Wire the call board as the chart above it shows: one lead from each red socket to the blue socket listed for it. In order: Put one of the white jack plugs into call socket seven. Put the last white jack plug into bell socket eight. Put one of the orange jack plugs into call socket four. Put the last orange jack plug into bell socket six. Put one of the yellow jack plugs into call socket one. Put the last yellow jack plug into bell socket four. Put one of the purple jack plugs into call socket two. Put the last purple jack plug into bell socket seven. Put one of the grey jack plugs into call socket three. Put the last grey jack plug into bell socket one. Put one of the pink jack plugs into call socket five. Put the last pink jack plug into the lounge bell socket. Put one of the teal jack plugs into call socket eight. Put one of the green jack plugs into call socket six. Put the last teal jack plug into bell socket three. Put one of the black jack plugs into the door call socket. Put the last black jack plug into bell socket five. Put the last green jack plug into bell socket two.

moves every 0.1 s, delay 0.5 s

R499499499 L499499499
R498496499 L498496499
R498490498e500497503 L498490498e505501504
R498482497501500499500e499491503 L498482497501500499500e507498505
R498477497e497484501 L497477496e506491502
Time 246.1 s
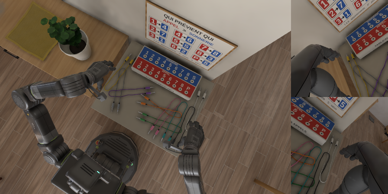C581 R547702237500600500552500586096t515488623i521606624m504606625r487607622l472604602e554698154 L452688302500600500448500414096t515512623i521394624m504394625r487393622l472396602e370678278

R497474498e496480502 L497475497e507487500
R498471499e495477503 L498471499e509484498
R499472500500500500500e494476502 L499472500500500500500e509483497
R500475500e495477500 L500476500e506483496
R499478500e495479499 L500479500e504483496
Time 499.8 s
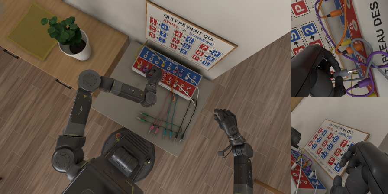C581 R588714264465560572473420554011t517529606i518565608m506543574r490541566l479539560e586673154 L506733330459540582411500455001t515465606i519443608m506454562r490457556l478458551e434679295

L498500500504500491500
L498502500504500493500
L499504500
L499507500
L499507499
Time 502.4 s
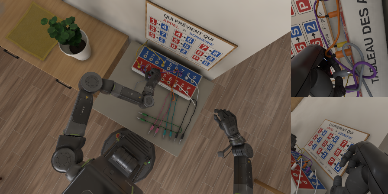C581 R588714264465560572473420554011t517529606i518565608m506543574r490541566l479539560e586673154 L505740330464539585412516456002t515465606i518443609m506454562r490457556l478458551e434686294

L495515499
Li506524482
hold
hold
L497505499
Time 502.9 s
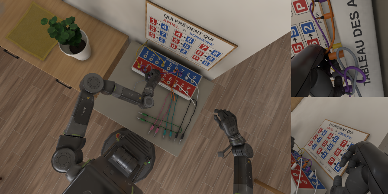C581 R588714264465560572473420554011t517529606i518565608m506543574r490541566l479539560e586673154 L505743329465539585412517456000t514464605i518443608m506454562r490457556l478458551e435687294

L499500499
L499499499t506483490i504517488m500501503r500501502l500501501
Lt504496497i501504496m500501506r500501504l501502505
Lt503506501i499493499m500501510r500502508l500501506
Lt502508503i499492500m500500507r500501505l501502507
Lt502508503i499493500m500500507
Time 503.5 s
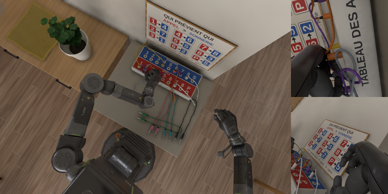C581 R588714264465560572473420554011t517529606i518565608m506543574r490541566l479539560e586673154 L505744329465540585412517455000t514464605i518443608m506454562r490457556l478458551e434688294

L499500500t501503500i500495500m500500505r500500502
Li500497500m500500505l500500501
L499499500t500499499i500499500r500500502
L500494498t500498499m500500501r500501502
L501488495t500495498i500504499m500500497r500501500l500500499
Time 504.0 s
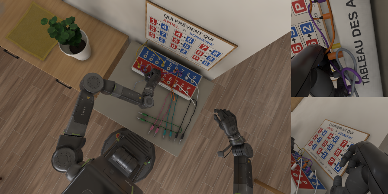C581 R588714264465560572473420554011t517529606i518565608m506543574r490541566l479539560e586673154 L505744329464539585412516455010t517470607i518436608m506456572r490459563l479461558e434688294

L502482493t500492497i501508497r500500497l501500497e503489501
L502479492t501490496i502510496m500501497
L502481492t500503501i500500501m499500500r500500502l500500501
L501485494t499507503i499495503m500500501r500500502l500500502
L500492497t499508503
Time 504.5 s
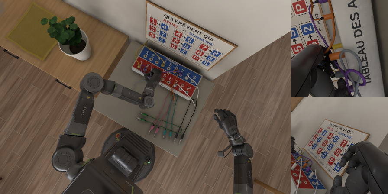C581 R588714264465560572473420554011t517529606i518565608m506543574r490541566l479539560e586673154 L506742329464539585412515456012t518471606i517432608m506456577r490460566l479461560e435687294

Lr500500501l500500501
L499499500
hold
L499498499
L500490493
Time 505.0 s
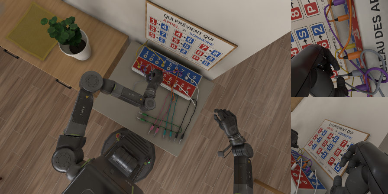C581 R588714264465560572473420554011t517529606i518565608m506543574r490541566l479539560e586673154 L507734325464539585412515456008t518469606i518436607m506457574r491460565l479461559e435682294

L501482487498500499500
L497477484492502497500
L491477484486504495500e475482505
L485480486481506494500e464482505
L481485488479507494500e457486503
L476491490478507494500
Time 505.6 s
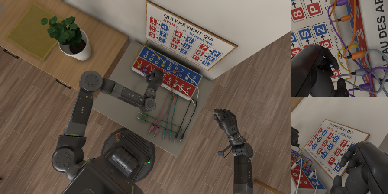C581 R588714264465560572473420554011t517529606i518565608m506543574r490541566l479539560e586673154 L508731324464539585412515456011t517471607i518435608m507457574r491460566l479461560e435682294

L475496491478507494500
L475503493478507494500
L476507494477507495500
L478511495477507495500
L480514496478508496500
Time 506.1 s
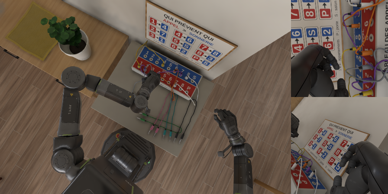C581 R588714264465560572473420554011t517529606i518565608m506543574r490541566l479539560e586673154 L502722315477566572409511460011t517471607i518435608m507457574r491460566l479461560e421674296

L482517497478508496500
L485518497477508497500
L487519496477508497500
L489521496477508497500
L490523496478508498500
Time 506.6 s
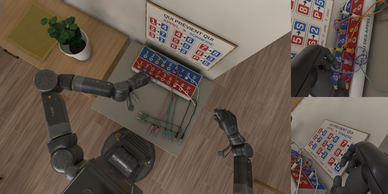C581 R588714264465560572473420554011t517529606i518565608m506543574r490541566l479539560e586673154 L490727310493591540405506469011t517471607i518435608m507457574r491460566l479461560e394673292

L492523496478508499500
L495523496477508499500
L496523496478509499500
L498521495480508499500
L499518495483507499500e520515506
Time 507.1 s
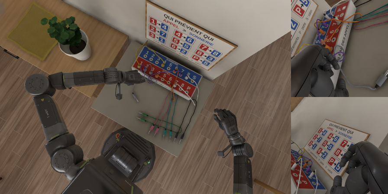C581 R588714264465560572473420554011t517529606i518565608m506543574r490541566l479539560e586673154 L483738307502600500402502483011t517471607i518435608m507457574r491460566l479461560e384676288

L499514496486505499500
L499510497489504500500
L500505498494502500500
hold
hold
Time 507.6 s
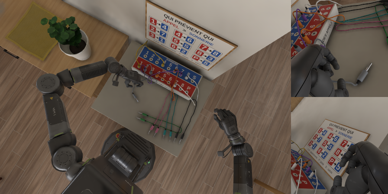C581 R588714264465560572473420554011t517529606i518565608m506543574r490541566l479539560e586673154 L481751305501592461400500497011t517471607i518435608m507457574r491460566l479461560e390684290

hold
L499500498500495500500
L498501496500489500500
L497502493500485500500
L497502492501483500500
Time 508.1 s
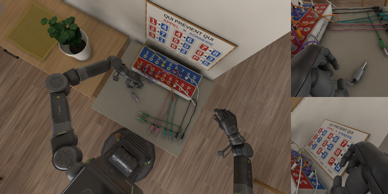C581 R588714264465560572473420554011t517529606i518565608m506543574r490541566l479539560e586673154 L481755303499586450400500502011t517471607i518435608m507457574r491460566l479461560e395689292

L498502491500482500500
L498501490500481500500
L498502490500481500500
L498503490500482500500e487488495
L498504490500482500500
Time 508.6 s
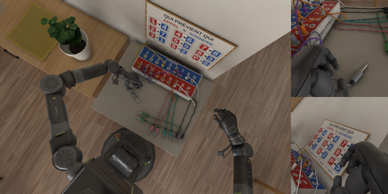C581 R588714264465560572473420554011t517529606i518565608m506543574r490541566l479539560e586673154 L481756302507586450401500485011t517471607i518435608m507457574r491460566l479461560e390688290

L499505490500483500500
L499509489500490500500
L499512490
L499515494
L500514497
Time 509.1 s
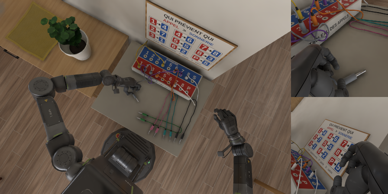C581 R588714264465560572473420554011t517529606i518565608m506543574r490541566l479539560e586673154 L480758297523587456412500452011t517471607i518435608m507457574r491460566l479461560e381684286

L500509499
Lt500497500i500502500
Lt499495501i500504501
hold
Li500504501
